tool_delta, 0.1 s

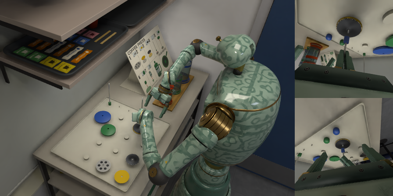R 103 1051 1084, -36 87 -34, 69 1 -72, 110. L 33 1065 1040, -7 71 71, -100 -1 -8, 5. Base. Camera 1165, 4 66 75, 100 -6 0

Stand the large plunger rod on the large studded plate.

R500500500 L503499499500500500496 B500500500
